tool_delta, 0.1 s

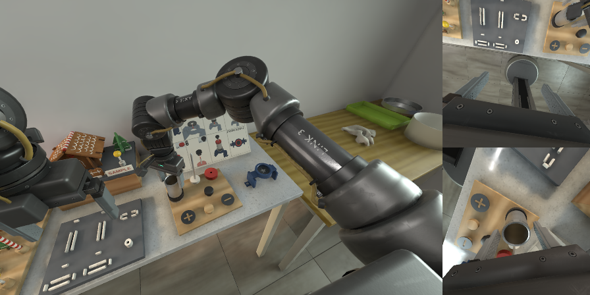R -181 481 383, 0 100 0, -94 0 34, 70. L -257 286 138, 0 100 0, 95 0 32, 110. Base. Camera 1439, 0 64 77, 100 0 0

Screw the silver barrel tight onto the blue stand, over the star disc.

R500500507500500500500 L500500500500500500500 B500500500
